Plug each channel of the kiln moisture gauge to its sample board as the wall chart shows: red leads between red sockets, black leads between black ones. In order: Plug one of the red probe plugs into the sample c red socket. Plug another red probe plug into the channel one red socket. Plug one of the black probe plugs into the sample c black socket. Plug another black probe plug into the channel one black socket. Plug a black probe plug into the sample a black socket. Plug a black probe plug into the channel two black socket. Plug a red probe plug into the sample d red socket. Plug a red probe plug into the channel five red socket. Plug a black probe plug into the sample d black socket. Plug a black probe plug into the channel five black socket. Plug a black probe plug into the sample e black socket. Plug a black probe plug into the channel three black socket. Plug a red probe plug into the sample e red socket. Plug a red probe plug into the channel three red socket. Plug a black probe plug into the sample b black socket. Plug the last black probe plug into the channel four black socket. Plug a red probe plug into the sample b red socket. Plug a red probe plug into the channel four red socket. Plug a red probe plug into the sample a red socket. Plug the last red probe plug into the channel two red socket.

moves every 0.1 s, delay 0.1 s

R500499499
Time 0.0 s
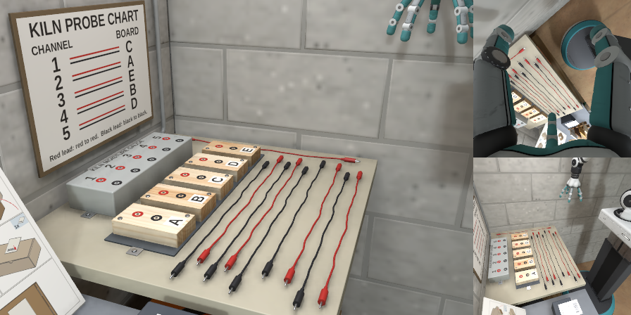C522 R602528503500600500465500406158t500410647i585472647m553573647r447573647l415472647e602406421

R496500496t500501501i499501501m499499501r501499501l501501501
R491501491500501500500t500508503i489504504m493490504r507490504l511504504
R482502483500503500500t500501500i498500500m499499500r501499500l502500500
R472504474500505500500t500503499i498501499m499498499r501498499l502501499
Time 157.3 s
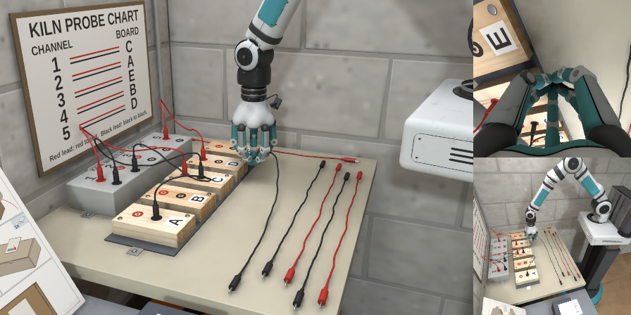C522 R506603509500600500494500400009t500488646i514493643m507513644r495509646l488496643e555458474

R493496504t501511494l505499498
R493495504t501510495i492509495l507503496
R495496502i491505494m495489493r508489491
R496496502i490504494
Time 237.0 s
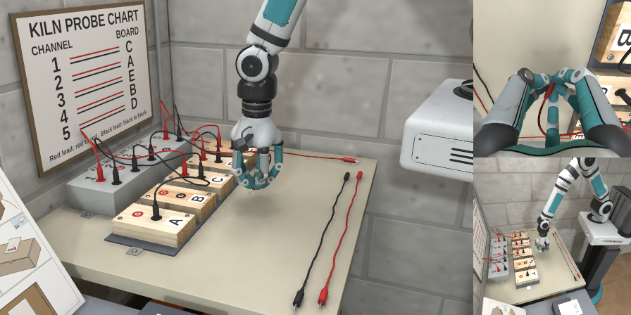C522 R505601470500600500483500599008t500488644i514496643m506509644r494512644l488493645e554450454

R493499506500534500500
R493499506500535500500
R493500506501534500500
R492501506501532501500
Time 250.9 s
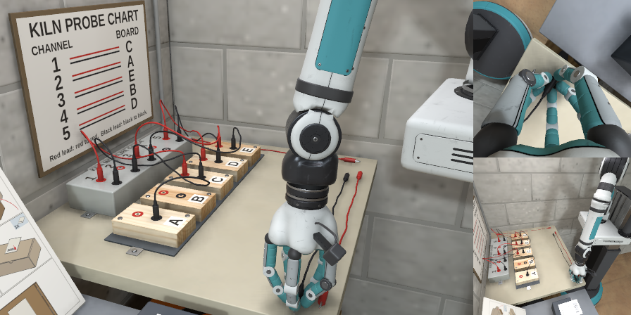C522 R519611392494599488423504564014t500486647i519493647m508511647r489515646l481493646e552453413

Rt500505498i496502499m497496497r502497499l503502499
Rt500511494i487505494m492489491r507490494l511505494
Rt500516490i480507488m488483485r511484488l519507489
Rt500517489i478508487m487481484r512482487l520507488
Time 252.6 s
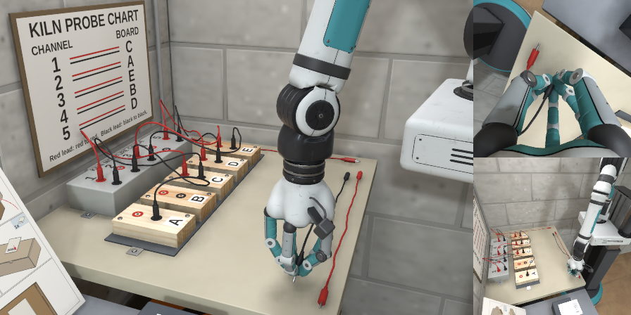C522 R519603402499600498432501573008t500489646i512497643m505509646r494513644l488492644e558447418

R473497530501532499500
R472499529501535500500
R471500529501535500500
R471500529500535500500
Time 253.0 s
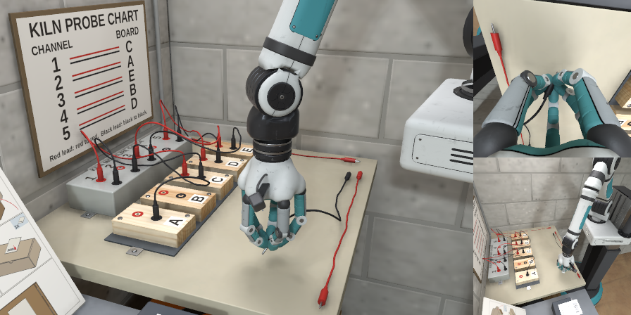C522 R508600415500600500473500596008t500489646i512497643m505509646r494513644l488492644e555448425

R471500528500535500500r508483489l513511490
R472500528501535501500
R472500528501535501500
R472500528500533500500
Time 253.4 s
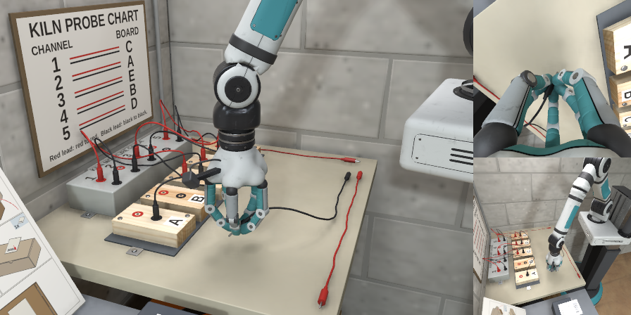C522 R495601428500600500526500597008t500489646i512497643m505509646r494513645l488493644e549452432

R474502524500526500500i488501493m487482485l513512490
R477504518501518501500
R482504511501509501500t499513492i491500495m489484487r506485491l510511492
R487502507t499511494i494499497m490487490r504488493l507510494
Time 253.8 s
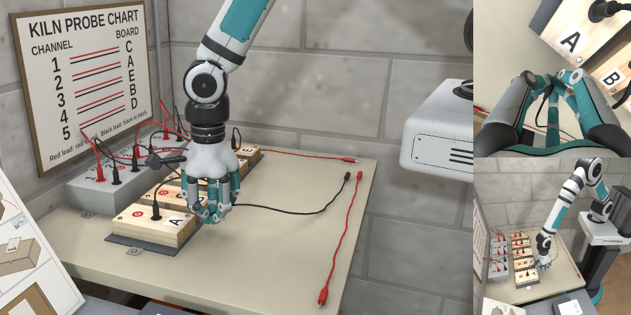C522 R483602438500600500562500578008t500489646i512497643m505510646r494513645l488493644e543457437

R490499505t499511494
R492497504t499511494r504487493
R493496503i492502495m492486490r506488493l509506494
R492495503t500512493i490504494m491484488r507486491l511506493
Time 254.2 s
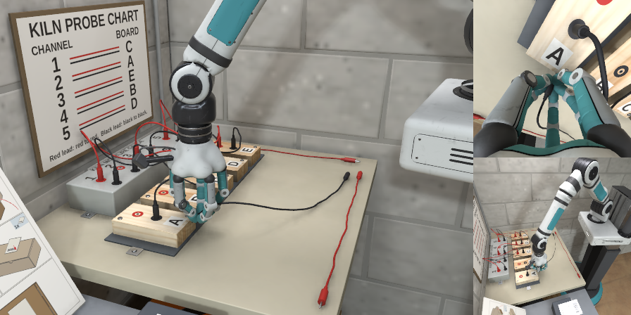C522 R478603441500600500564500577009t500490646i511496643m505510646r493514645l487493644e541460438

R494496503t500510494i493502496m492487490r506488493l509506494
R497496502
R500494501
R501489500
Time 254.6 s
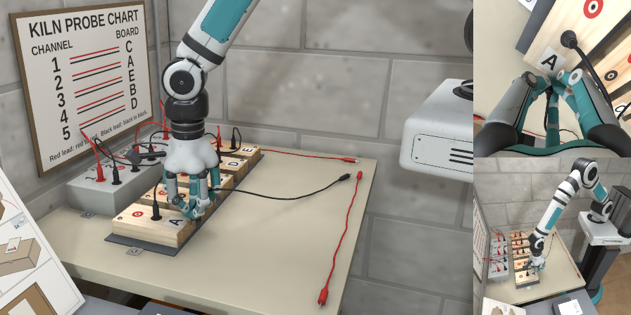C522 R475601442500600500564500577006t500491645i510497642m505507645r494513645l487493644e540460439

R501478501500499500500
R501466502500498500500
R501453503500497500500m492489492
R500445505500495499500t500509494i493502496m491488491r506487492l511506494
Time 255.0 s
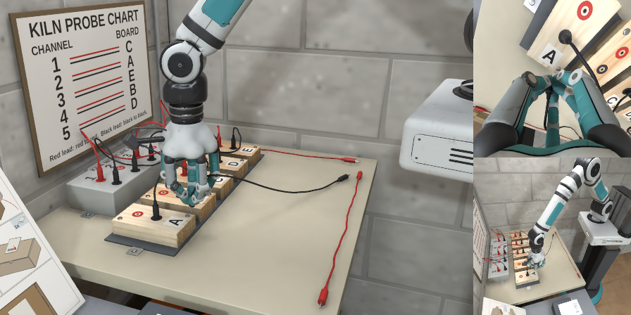C522 R474592442500600500563500578005t500491645i510497642m505507645r494513645l487493644e545455439

R498448509499491498500
R497458513499486498500t500511493i491503494m490486489r507486490l512507492
R494474521500479497500t500512492i489504493m489484487r509484489l514508490
R492488527500471495500t500513492i488504492m489484486r509483488l515509489
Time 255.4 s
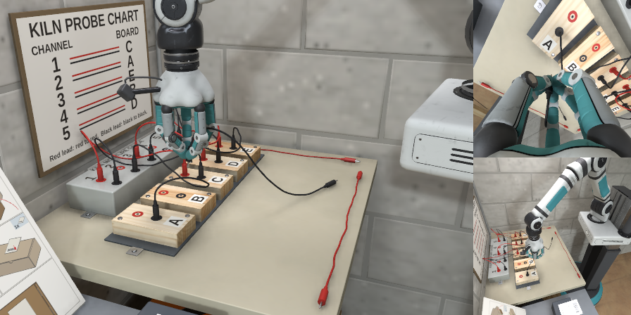C522 R473571446501600499551500586005t500492645i510497642m504507645r493513645l487493644e554448440

R491497530500467495500
R491500531501466495500
R492505529501469496500
R493512524501474497500
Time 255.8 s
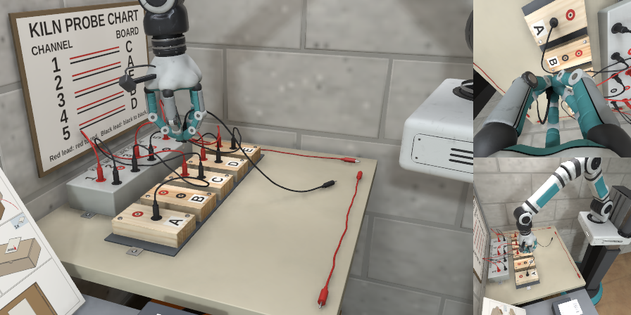C522 R469568458508600502506497600004t500492645i509497642m504507645r494513644l488493644e550452444

R496526516502482498500
R499539508501490499500
R501545504501495500500
R501542503
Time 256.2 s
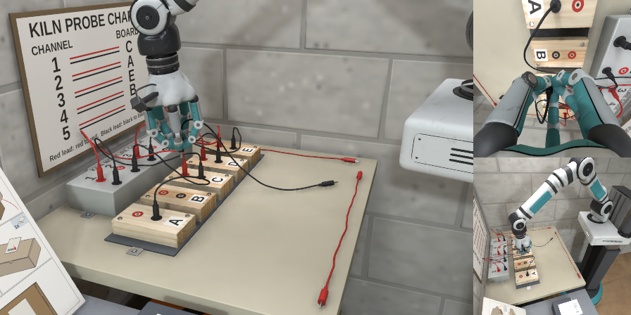C522 R467582466511599506476496597004t500492645i509497642m504507645r494513644l488493644e540461448

R501530501500499501500
R501517501
R502507500
R502501500500500500500
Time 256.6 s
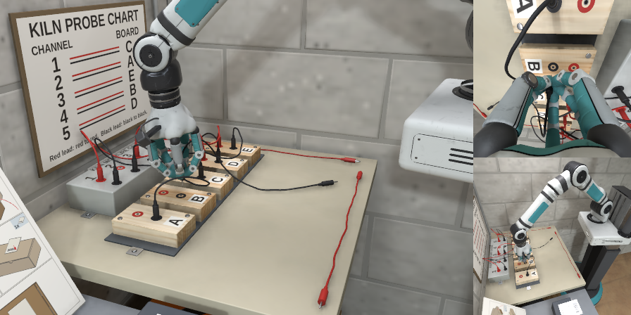C522 R466594467511599507475496597004t500492645i509497642m504507645r494513644l488492644e537466449

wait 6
R502499500
hold
hold
hold
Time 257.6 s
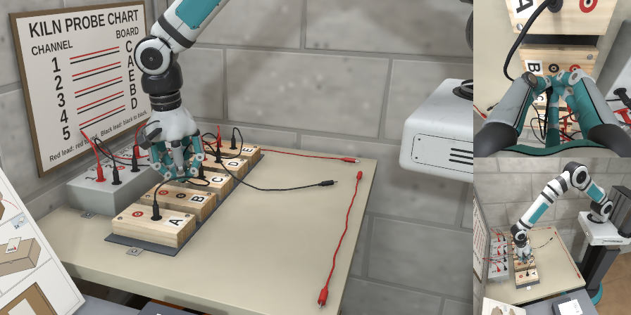C522 R467594467511599507475496597004t500492645i509497642m504507645r494513644l488492644e537466449

hold
R500501500501500500500
R500503499502500499500
R499504498503500499500
R499504498503500499500
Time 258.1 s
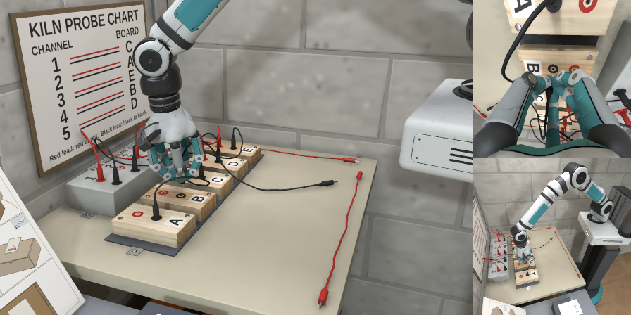C522 R466595467511599508475495597004t500492645i509497642m504507645r494513644l488492644e536467448

R500504498502500499500
R500503499502500500500
R500503500502500500500
R501504499
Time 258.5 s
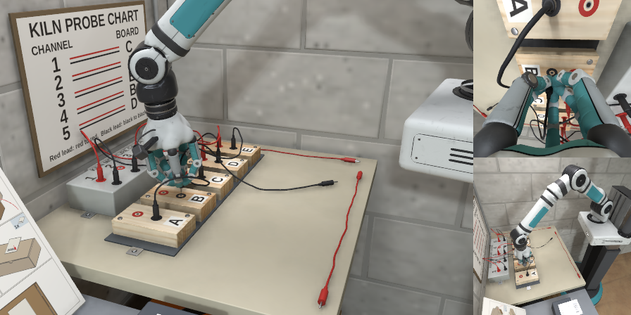C522 R465597466513598512475491596004t500492645i509497642m504507645r494513644l488492644e534469447

R501505499
R501505500
R501504501
R502504501
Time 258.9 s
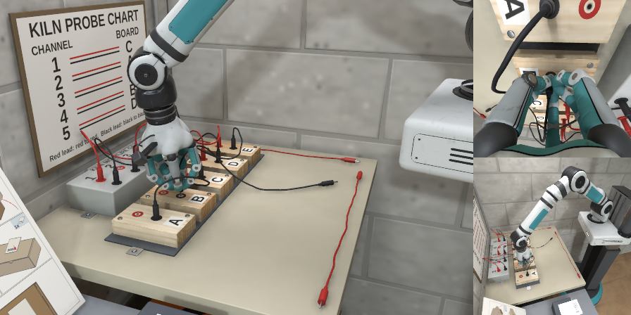C522 R465599465513598513475491596004t500492645i509497642m504507645r494513644l488493644e533470447

R502505500
R502505500
hold
hold
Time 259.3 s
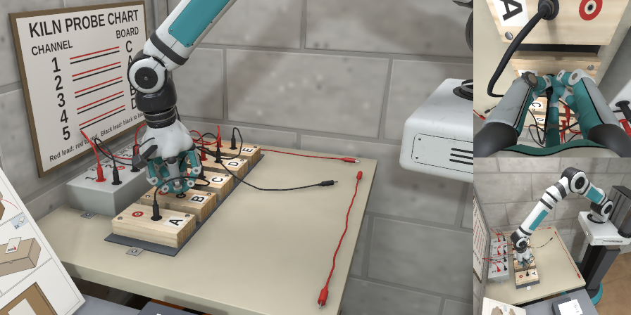C522 R465601465513598513475491596004t500492645i509497642m504507645r494513644l488493644e533471447

R502501500t500516490i484505489m487480483r511480485l518510487
R502499500t500519486i480506484m484477477r513476480l523512482
Rt500510492i488504491m490485486r508483488l515509489
Rt500493498i504498500m502502497r498498497l499503498
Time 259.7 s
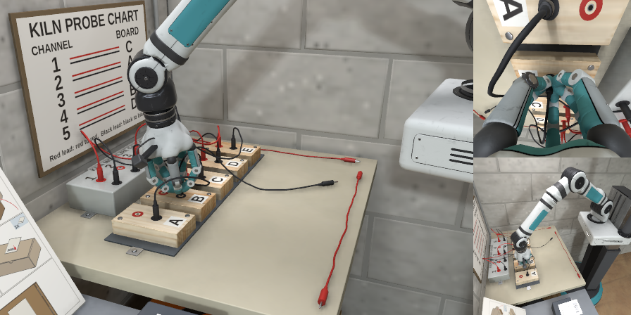C522 R465601465513598513475491596004t500492645i509497641m504507644r495513644l488492643e533471447

Rt500481502i516494505m512515502r490509502l487499503
Rt500481503i517495506m512517503r488511503l485499504
Ri513496504m510513503r488510503l484499503
Rr495505501l493499501
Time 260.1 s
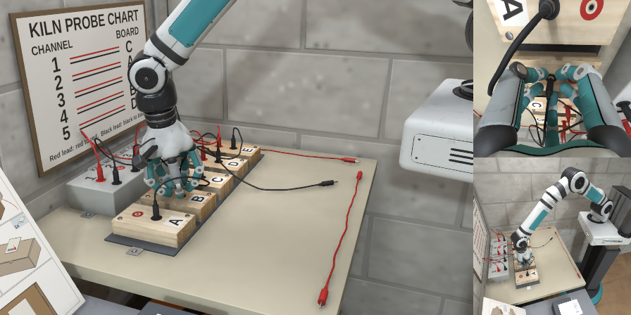C522 R465601465513598513475491596038t500473647i524492646m515521646r484522646l474492647e533471447

Rt500499500r499501500l499500500
Rr501499500
R503496501497500504500l501500500
R505494502493501508500
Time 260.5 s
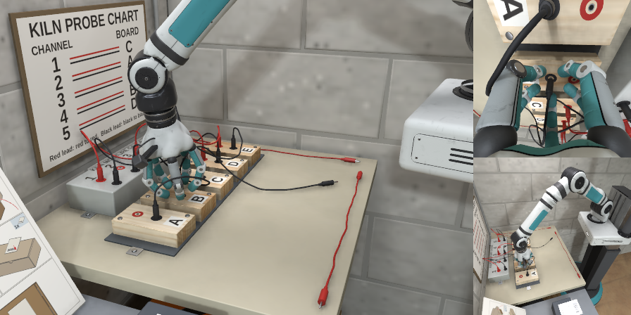C522 R465601465512598512475491596041t500472647i527491646m517523646r483523646l473492647e533471447

R506493504491501509500
R506495504492500508500
R504497502495500505500
hold
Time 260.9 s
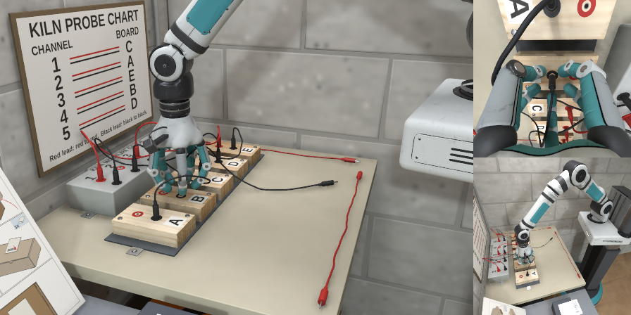C522 R467599466500600501476499597041t500472647i527491646m517523646r483523646l473492646e538465450

hold
Rt500502500i499501500m499499500r501499500l502500500
Rt500505500i496502500m497497500r503496500l505501500
Rt500505500
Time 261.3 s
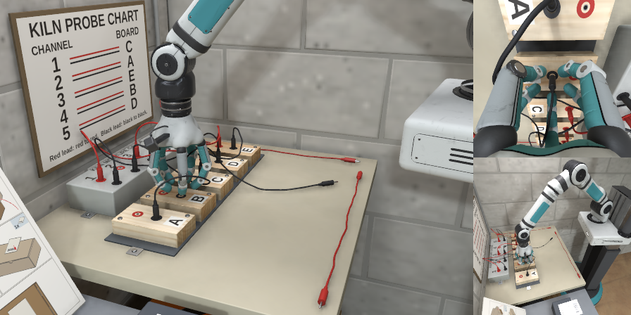C522 R467599466500600500476500597039t500473647i526491646m517522646r483522647l474492647e538464451

Rt500505500i496501500m497497500r503496500l505502500
Rt500505500i496501500m497496500r503496500l505502500
Rt500505500i496501500r503496500l505502500
Rt500505500i495501500m498496500r503496500l505502500
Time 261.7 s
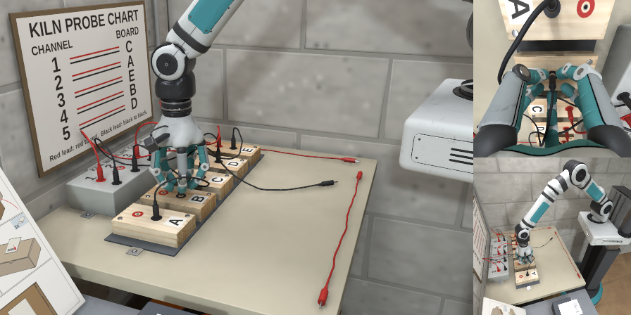C522 R467599466500600500476500597026t500481647i521493647m513518646r487517647l480494647e538464451

Rt500505500i495501500m497496500r503496500l505502500
Rt500505500i495502500m497496500r503496500l505502500
Rt500505500i495502500m497496500r504496500l505501500
Rt500505500i495502500m497496500r504496500l506501500
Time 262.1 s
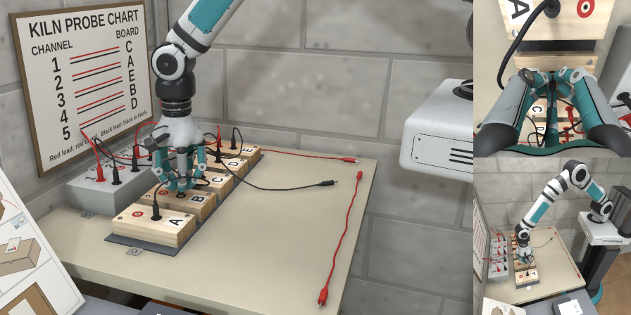C522 R467599466500600500476500597016t500486647i516495647m510514647r490513647l485496647e538464451

Rt500505500i495502500m497496500r504495500l506502500
Rt500501500i495502500m497496500r503495500l506502500
Rt500500499i494502500m500499500r500499499l502501499
Rt500509495i490503494m494491494r507490493l511504493
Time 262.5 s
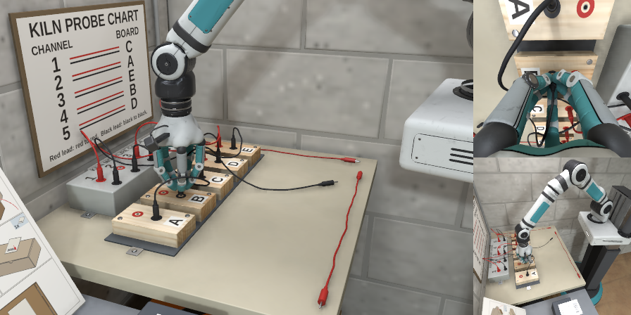C522 R467598466500600500476500597010t500488648i512496648m508511648r493511649l489496649e538464451

Rt500520488i475508482m485479483r516478481l526508481
Rt500524485i471509475m482475477r519473476l531510475
Ri472509477l530510476
hold
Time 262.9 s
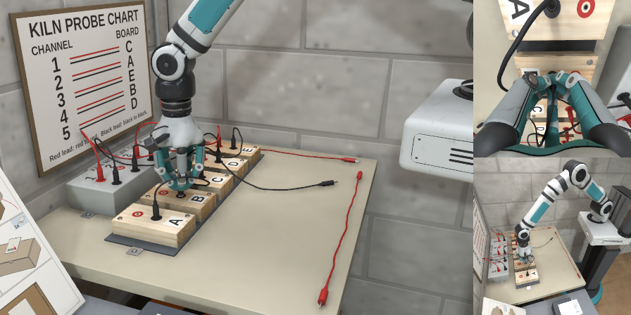C522 R467599466500600500476500597006t500491646i510497647m507510647r494510647l491497647e538464451

hold
R501499500
R501501500
R501502500
R501504500t500523485i471509476m482475477r519473475l531510475
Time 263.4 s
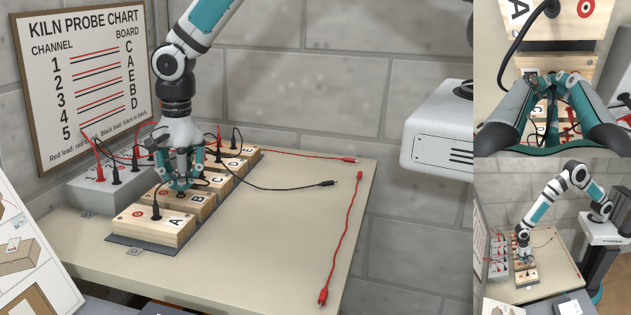C522 R467599466500600500476500597006t500491647i510497647m507510646r494510647l491497647e538464451

R501506500t500525482i468510472m480472473r521470471l534511471
R502508500t500527479i465511467m478470468r523468466l537511466
R502509501t500528477i464511465m477469466r523467464l538512464
R502511501t500528478i464511466
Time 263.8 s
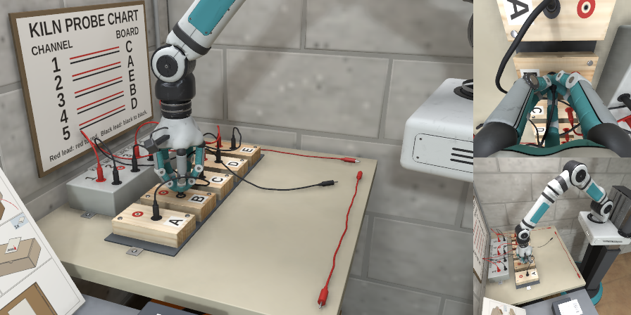C522 R467600466500600500476500597006t500492646i510497646m507510646r494510647l491497647e538465451

R501510500
R502510500
R502512501
R502514501
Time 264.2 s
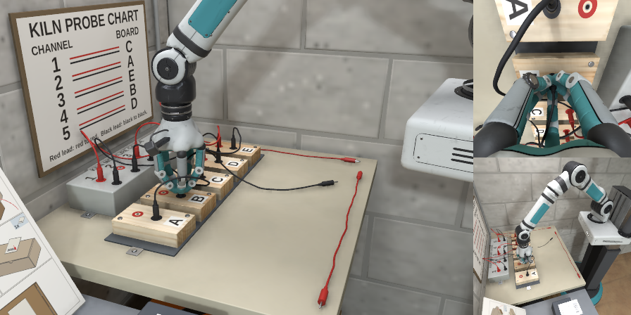C522 R467601466499600500476499597005t500492646i510497646m507510646r494510647l491497647e537466451

hold
R500500501500500500500
hold
hold
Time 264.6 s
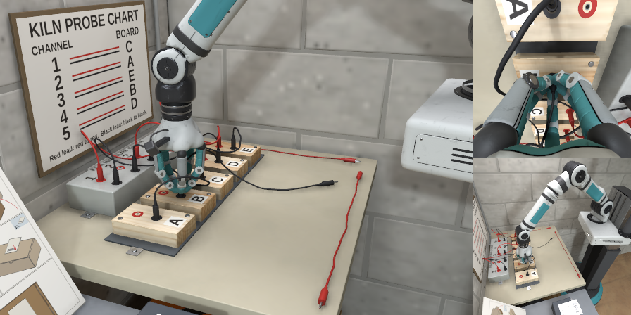C522 R467601466500600501476499597005t500491646i510497646m507510646r494510647l491497647e537466451

R501501501
hold
hold
R501499500
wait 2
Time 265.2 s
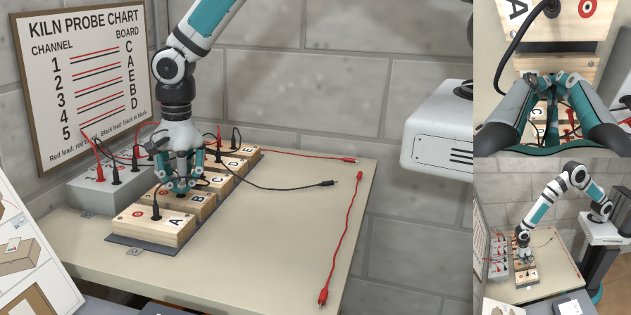C522 R467600466500600501476499597006t500492646i510497646m507510646r494510647l491497647e538465451

hold
R501499501500500500500
R501499500
hold
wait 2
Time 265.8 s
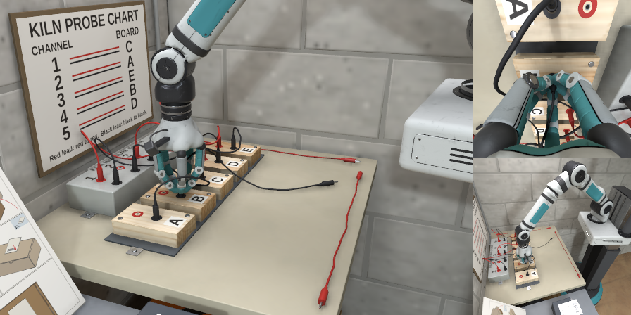C522 R467600466500600501476499597006t500492646i510497646m507510646r494510647l491497647e538465451

Rt500527479i466511468m479470468r522468466l536512466
Rt500515488i478507481m486480481r515479480l523508480
Rt500495497i500500495m499498495r501498494l500500494
Rt500485500i513495500m507510500r492510499l486495499
Rt500484501i514495501m508512501r491512501l484495501
R502497500i514496503m508512503r491512503l485496503
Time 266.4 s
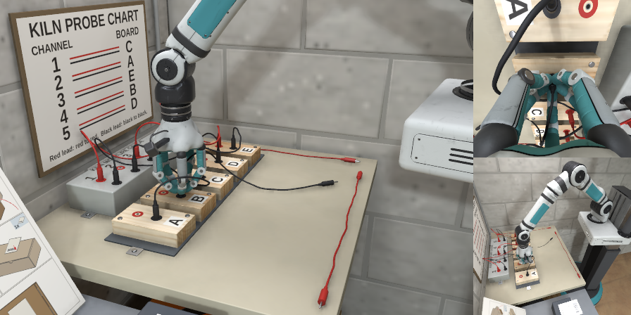C522 R467601466500600501476499597012t500486644i513496644m508511644r492511644l488496644e537466451

Rt500496501i506498502m504505502r496505502l494498502
Ri501500501m501501501
Ri499500500m499499500r501499500l501500500
hold
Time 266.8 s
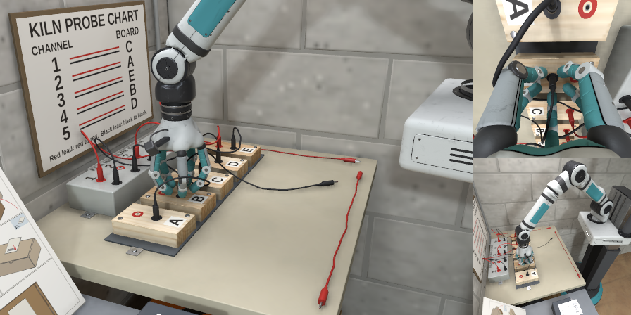C522 R467600466500600501476499597035t500475647i524492647m515521647r485521647l475492647e538465451

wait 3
R501496501
R501489501
R502476501499500500500
R502462500
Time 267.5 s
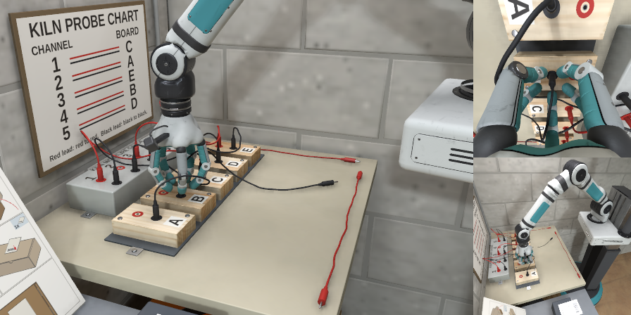C522 R467597466500600500476500597035t500475647i524492647m515521647r485521647l475492647e538464451

R501448500
R501440500
R502437501
R505441502500499499500
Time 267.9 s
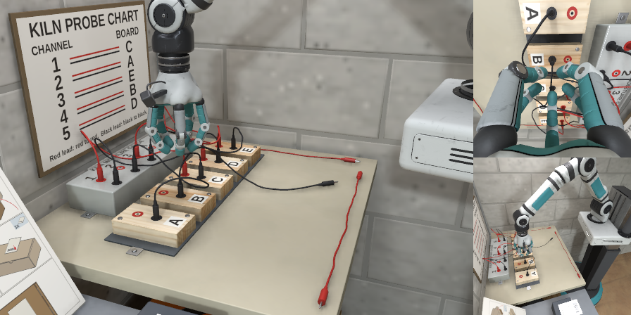C522 R467571466499600500476500597035t500475647i524492647m515521647r485521647l475492647e551451448

R514454506500498499500
R525471511499497500500
R540493516499495500500
R549511519500493499500
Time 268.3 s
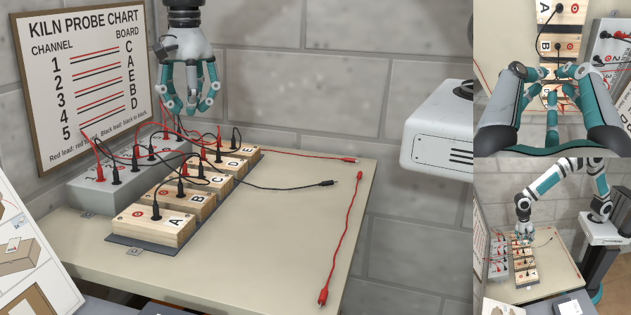C522 R475558469499600499473501596035t500475647i524492647m515521647r485521647l475492647e559445448

R551525520500493499500
R550531520500493500500
R551533520500493500500
R552532521501493500500
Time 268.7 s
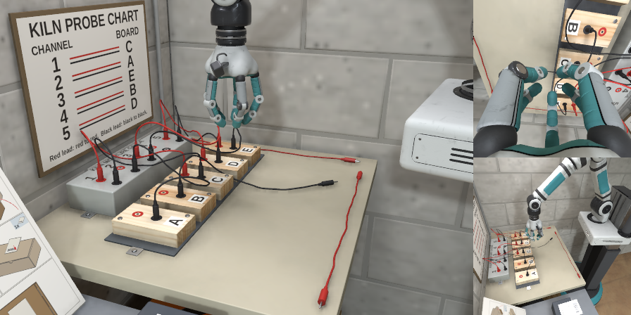C522 R499571479500600499461501592035t500475647i524492647m515521647r485521647l475492647e570440451

R553529521501493500500
R554526521500493500500
R555526521500493499500
R555526522501493499500
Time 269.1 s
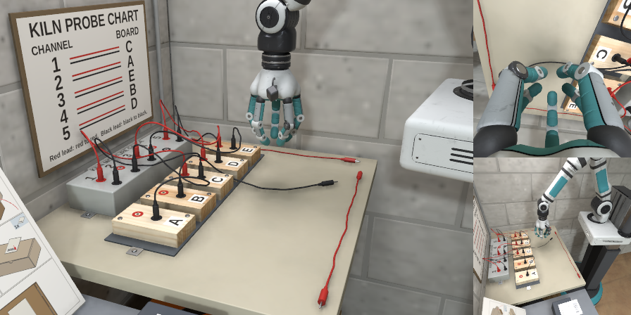C522 R523584488500600499451501587035t500475647i524492647m515521647r485521647l475492647e574439456

R554526522501493500500
R552526521500493500500
R545525517500494499500
R534523513501496499500
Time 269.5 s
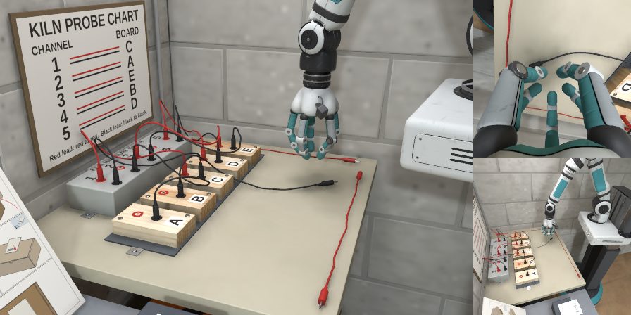C522 R542594496500600499443501582035t500475647i524492647m515521647r485521647l475492647e576441463

R520517507501498500500
R509511503
hold
hold
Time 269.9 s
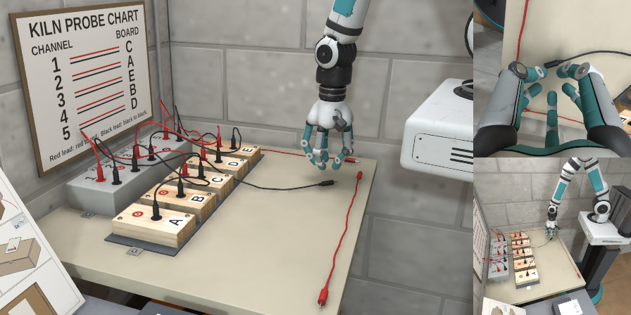C522 R550601499500600499441501581035t500475647i524492647m515521647r485521647l475492647e576444471

hold
hold
R501504498500499500500
R501509495
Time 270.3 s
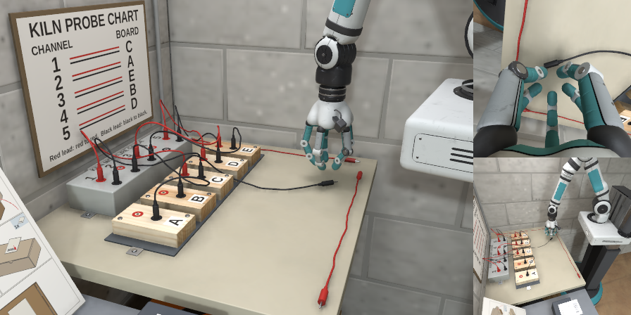C522 R550601499500600500441500581035t500475647i524492647m515521647r485521647l475492647e575444471

R500514493
R500516492
R500515493
R501512495
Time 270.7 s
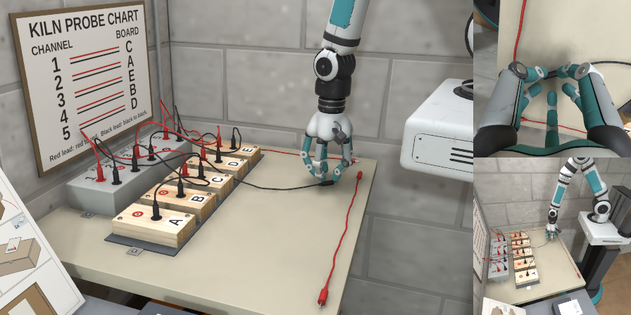C522 R549607496500600499440501580035t500475647i524492647m515521647r485521647l475492647e571447474

R501510498
R501508500
R501506500
R500507499
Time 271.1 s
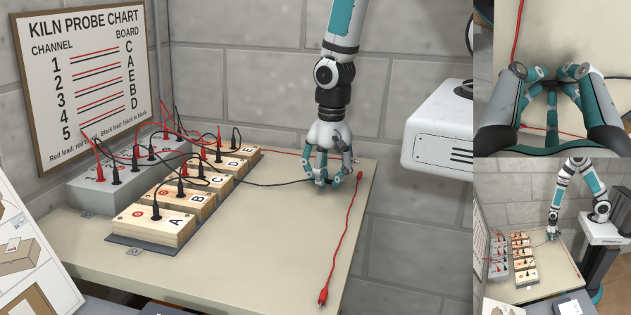C522 R550611495501600500440501580035t500475647i524492647m515521647r485521647l477492645e568450476

R499507499l499500503
R499506499500500501500t500502500i498501500m499498500r501498500l497499503
R499507499501500499500t500505500i495502500m497495500r503495500l500500503
R498507499501500497500t500508500i492503500m495493500r505493500l503501503
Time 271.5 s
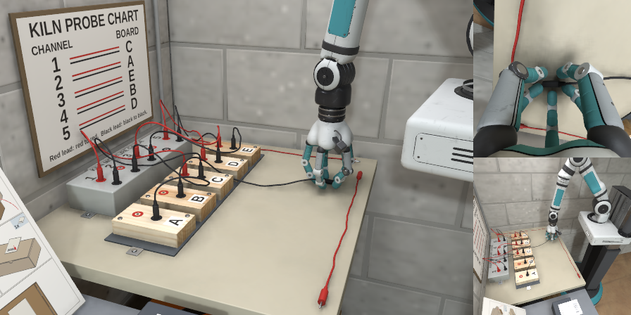C522 R550611495503600501440501580031t500477647i522493647m514519647r486519647l478492644e567451476

R498507498501500496500t500510500i490503500m494491500r505493500l506502503
R499508498501500496500t500505500i495502500m497495500l496499503
R499509499501500497500t500503500i498501499m499498499r502497499l498500501
R500510500501500497500t500502498i494502496m497494496r503496497l504502498
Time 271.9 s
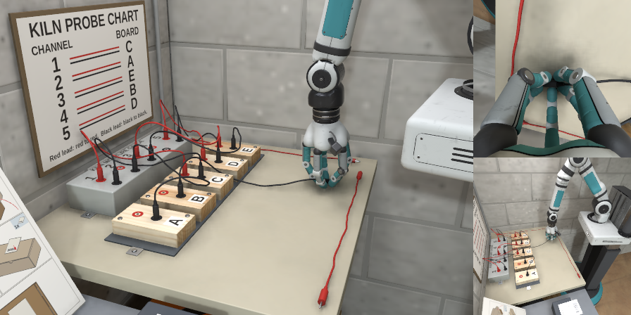C522 R549611495510599503441503580015t500485647i516494647m508514647r491512647l476492646e564451474

R502509500t500507495i488505493m494489493r507491493l512504495
R502508500500500499500t500512492i482507489m490484489r511485488l520507491
Rt500512492i480508487m489482487r511485487l522508489
Rr510486489l521507490
